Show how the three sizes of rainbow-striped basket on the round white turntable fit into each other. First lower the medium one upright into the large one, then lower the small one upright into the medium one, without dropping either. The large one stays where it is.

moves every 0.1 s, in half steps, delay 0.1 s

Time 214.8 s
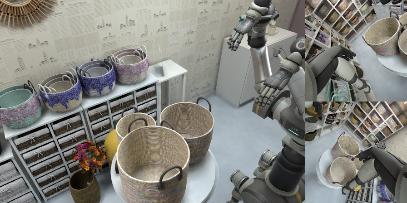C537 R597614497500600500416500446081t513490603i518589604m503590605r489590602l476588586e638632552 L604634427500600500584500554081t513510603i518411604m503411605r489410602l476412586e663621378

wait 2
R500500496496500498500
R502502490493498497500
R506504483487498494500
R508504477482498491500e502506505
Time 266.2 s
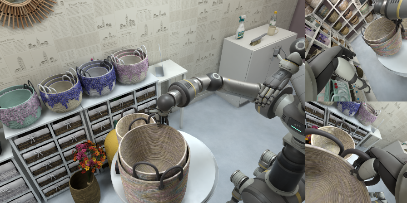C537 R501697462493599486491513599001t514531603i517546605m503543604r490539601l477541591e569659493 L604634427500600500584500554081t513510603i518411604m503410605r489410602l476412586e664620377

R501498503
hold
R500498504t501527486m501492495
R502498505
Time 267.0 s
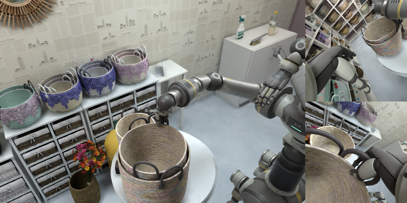C537 R501697463493599486491513599000t514531604i518546605m502542603r490538601l477541591e569659494 L604634427500600500584500554081t513510603i518411604m503410605r489410602l476412586e664620377

R501498498495500502500m502492495
R500498496492498503500
R501498494490500502500m501489494
R503496493490502502500m499485490
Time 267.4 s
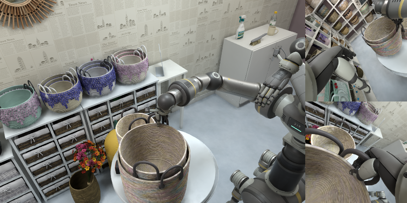C537 R501697462493598484491516598001t515531603i518546605m506545604r490538601l477541591e569659495 L604634427500600500584500554081t513510603i518411604m503410605r489410602l476412586e664620377

R507496494492504503500t500526486m499486491
R511494496493506501500i498479489m502491495r501498499
R512494497493508501500
R512496497495510502500t500526487m501488493
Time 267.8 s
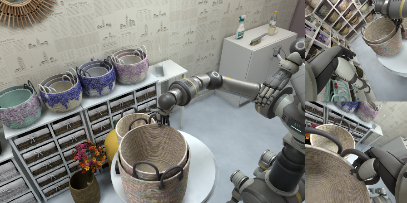C537 R503697461492598482495518598001t514532603i518547605m504545604r490539601l477541591e569659496 L604634427500600500584500554081t513510603i518411604m503410605r489410602l476412586e664620377

R512496497496510500500i498480490m500486492r500498499
R512496497496508500500m501488493
R511496496495508502500i498479489m502491495
R509494500496506500500m502492496r501497498
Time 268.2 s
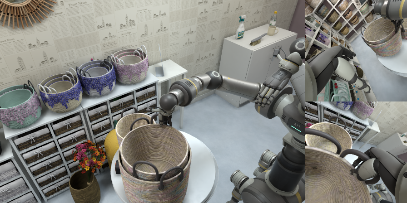C537 R505697461490598483501518598001t514532603i518547605m501543604r490540601l477541591e569658497 L604634427500600500584500554081t513510603i518411604m503410605r489410602l476412586e664620377

Re504490497
R503496504498502499500t500525487m502490494e504486497
Re503490493
R502496501500500500500m501488493r500498499
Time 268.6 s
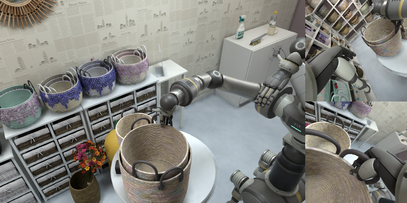C537 R506697461491598484504516599001t514532603i518546605m506545604r490539601l477541591e569657496 L604634427500600500584500554081t513510603i518411604m503410605r489410602l476412586e664620377

R501496498500500500500i498480490m497482489r500499500
R499496497500500500500m499485491
Rt500526486i498480489m501492495r500498499
hold
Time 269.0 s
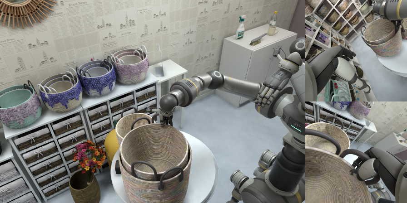C537 R506697461491599486504514599001t514531603i518546605m503543604r490539601l477541591e570657494 L604634427500600500584500554081t513510603i518411604m503410605r489410602l476412586e664620377

hold
R503494499m502495498
R505488498496500503500
R506484496
R505484498496502503500t500526487m502492496r501497499
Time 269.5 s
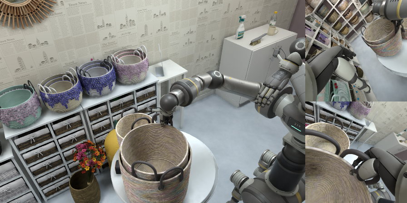C537 R507696461491598486504515599001t514532603i518546605m502543604r490539601l477541591e570656495 L604634427500600500584500554081t513510603i518411604m503410605r489410602l476412586e664620377

R508488497497506501500
R510492498497508501500
R511494496495508502500t500525487m502490494
R511494496495508502500
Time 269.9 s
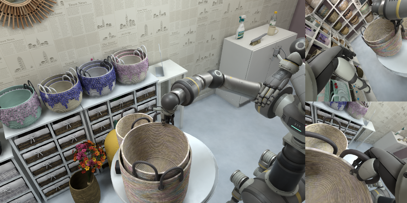C537 R508694460490599487508514599001t514532603i519547605m503544604r490540601l477541591e570655494 L604634427500600500584500554081t513510603i518411604m503410605r489410602l476412586e664620377

R508496497m500487492
R504496497495502502500m497482489
hold
R500496500m500487493
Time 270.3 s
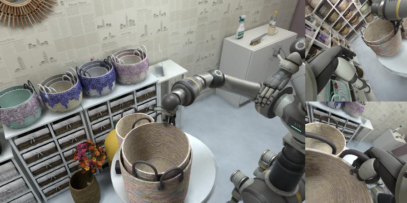C537 R510694460489599487511514598001t514532603i519546605m504545604r490540602l477541591e570655494 L604634427500600500584500554081t513510603i518411604m503410605r489410602l476412586e664620377

Rm501489494
R501498498492504503500
R501498498492508503500m501490495
R504496497492508503500m503493497
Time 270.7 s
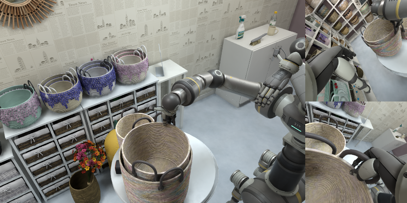C537 R510694460489598487512515598001t514532603i519546605m501544604r490540602l477541591e570655494 L604634427500600500584500554081t513510603i518411604m503410605r489410602l476412586e664620377

R506496496492508503500
R505500498492506503500
R503506499m501489493r501495497
R502508501m501487492
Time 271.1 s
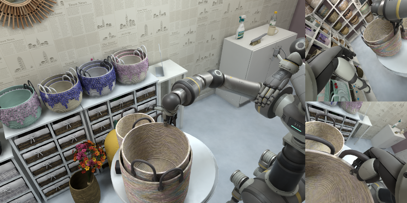C537 R510694459487598486517517597001t514532603i519546605m504545605r490541602l477541591e570655495 L604634427500600500584500554081t513510603i518411604m503410605r489410602l476412586e664620377

R500508500
R502504501495500502500t501525487m501490494r500496498
R501504503m502492496r500497498
R501504503497500501500m503494497r501496498
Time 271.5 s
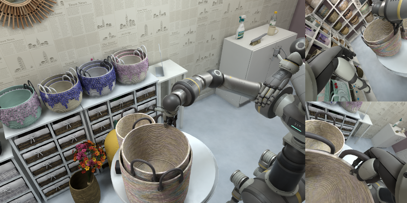C537 R511696459487598485517518597001t514532603i519546605m501543604r490540601l477541591e570656496 L604634427500600500584500554081t513510603i518411604m503410605r489410602l476412586e664620377

hold
R500504500500500500500m501490495r501497499
Rm501488493r500498499
R498506499500500500500m501491495
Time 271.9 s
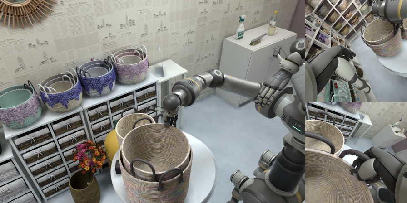C537 R511696459487598486517516597001t514532603i519546605m503544604r491540601l477541591e570656496 L604634427500600500584500554081t513510603i518411604m503410605r489410602l476412586e664620377

Rm502495497
hold
R499498502496500500500 L498500499
Rm502493497
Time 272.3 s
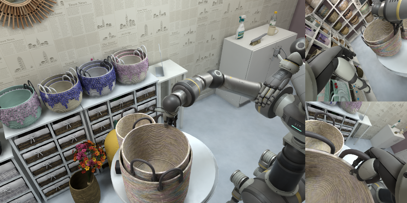C537 R511696459487598487518516597001t514531603i519546605m502543603r490540601l477541591e570656495 L604634427500600500584500554081t513510603i518411604m503410605r489410602l476412586e664620377

hold
Ri497480489m502492496r500497499
R500500500m501491495
Rm501490494
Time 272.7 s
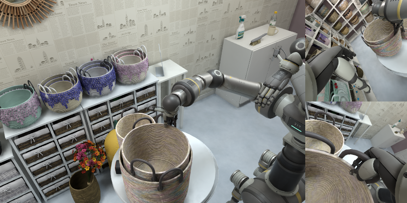C537 R511696459488598486518516597001t514531603i519546605m503544604r490540601l477541591e570656495 L604634427500600500584500554081t513510603i518411604m503410605r489410602l476412586e664620377

R500498500499500502500t500526487m501490495r501496498
R499494497m502494497
R500492496
R499492493496502503500
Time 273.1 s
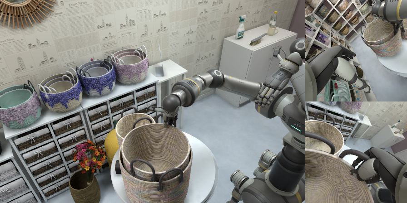C537 R511696459487598487518515597001t514531603i519546605m501543604r490540601l477541591e570656495 L604634427500600500584500554081t513510603i518411604m503410605r489410602l476412586e664620377

R499494493i497479489m502492496r501497499
R501498494
R502502496m502490494
R501506498
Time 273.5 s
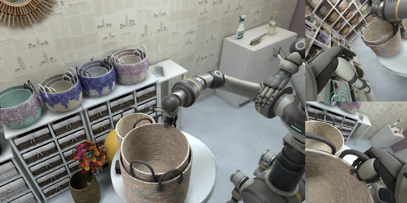C537 R511695458487598487518515597001t514532603i518546605m503544604r491541602l477541591e570655494 L604634427500600500584500554081t513510603i518411604m503410605r489410602l476412586e664620377

R500506500m500487492
R500504500m497483489r500497499
Rm498484490
Rt501526487m500489494
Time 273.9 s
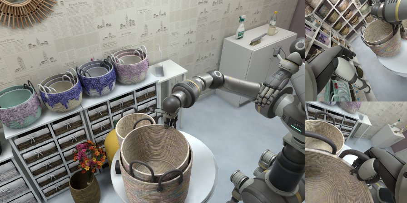C537 R511697458487598487518516597001t514531603i518546605m504544604r491540601l477541591e570656494 L604634427500600500584500554081t513510603i518411604m503410605r489410602l476412586e664620377

hold
Rm499487493r500496498
R501498503m497484490
hold
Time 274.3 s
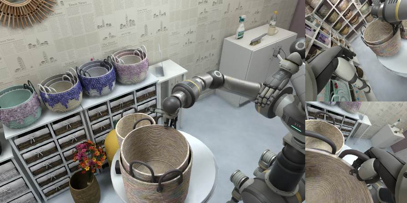C537 R511697458487598487518515597001t514531604i518545605m507544604r490540602l477541591e570656494 L604634427500600500584500554081t513510603i518411604m503410605r489410602l476412586e664620377

R503498504497500501500m499487492r501495498
R501498503498500499500m500489494
R502498501498500499500
R500500500500500500500
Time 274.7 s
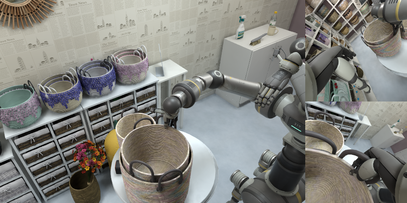C537 R511697458487598488518514597001t514531604i518545605m504543604r490539601l477541591e570656494 L604634427500600500584500554081t513510603i518411604m503410605r489410602l476412586e664620377

R500500500
hold
hold
hold
R495500502498498499500
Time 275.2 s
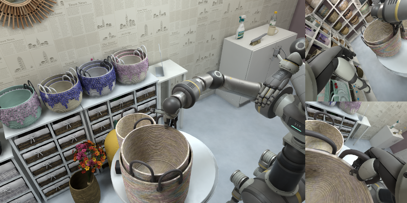C537 R511697458487599489518514597001t514530604i518545605m505543604r490539601l477541591e570656494 L604634427500600500584500554081t513510603i518411604m503410605r489410602l476412586e664620377

R492500503500496500500
R489500504499494502500t502528486m500489493r501497498
R489498504497494501500
R491496505497494501500m500491495
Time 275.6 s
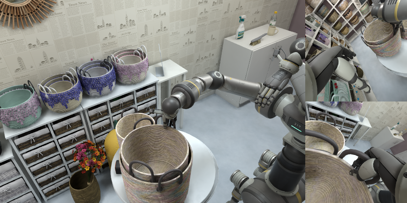C537 R510698459488599489516513598001t514530604i518545605m504543604r490538601l477541591e570656493 L603634427500600500584500554081t513510603i518411604m503410605r489410602l476412586e664620377

R491496505499496502500m501496498r500498499
R489498504499496502500m502497499e494510493
R489498504499494502500e494510495
R491498505497494501500t502527486m502494497r500497498e495504497
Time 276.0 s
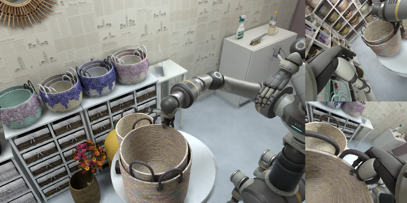C537 R508697460488599488512513598001t514531604i518545605m502543604r490539601l477541591e570657493 L603634427500600500584500554081t513510603i518411604m503410605r489410602l476412586e664619377

R491500505499494502500m501493496e495502497
R489498504499494502500e495502497
R492498503497494501500m501492495r501496498e495502497
R492498503499494502500m501493496e493502497
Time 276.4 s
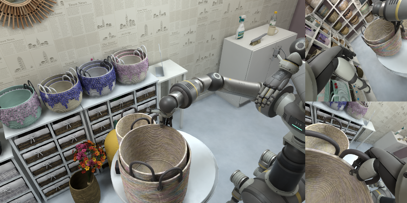C537 R505697461489599488508513599001t514531604i518545605m503543604r490539601l477541591e570658493 L603634427500600500584500554081t513510603i518411604m503410605r489410602l476412586e665619377

R489498504499492502500e493502497
R489498504497494501500m500491495r501497499e496500498 Le499506502
R492498503497494501500m501492496e493502497
Rm501494497e495502497
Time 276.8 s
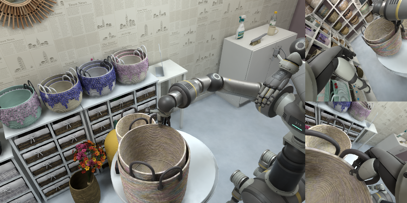C537 R504697461490599487503514599001t514531604i518545605m503542603r490538601l477541591e569659492 L604634427500600500584500554081t513510603i518411604m503410605r489410602l476412586e664619377

hold
Rm501492496r500498499
Rt501527486m501494497
R500496500m501493496
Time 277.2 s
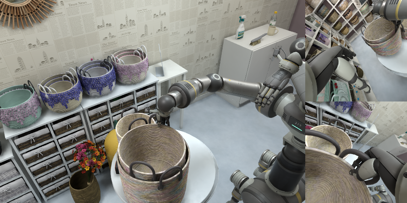C537 R503697461490599487502513599001t515531604i518545605m503543604r491538601l477541591e569659492 L604634427500600500584500554081t513510603i518411604m503410605r489410602l476412586e664619377

R500490500m500490494r500497499
R500484500m500491495
R502482501497502501500e495500496
R503480499m501494496e494504499 L502500501
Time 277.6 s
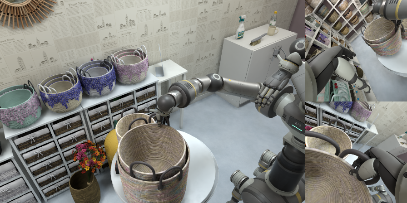C537 R503696461490599487502513599001t514531604i518545605m503543604r490538602l477541591e569659492 L603634427500600500584500554081t513510603i518411604m503410605r489410602l476412586e664619377

R500482500i498479488m502496498r501497498e496502503
R500482500495500502500e496500503
R502480501494502504500t501526487m501493497e498496504
R504480502m501492495r501495498e498494504
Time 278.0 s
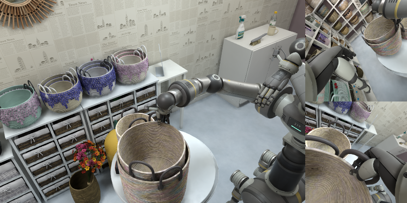C537 R503693461490599487503513599001t514532603i518546605m503544604r490539602l477541591e569660491 L603634427500600500584500554081t513510603i518411604m503410605r489410602l476412586e664620377

R502488501495500502500e496496503
Rm501493496e498496504
Rm501494497r501497498
hold
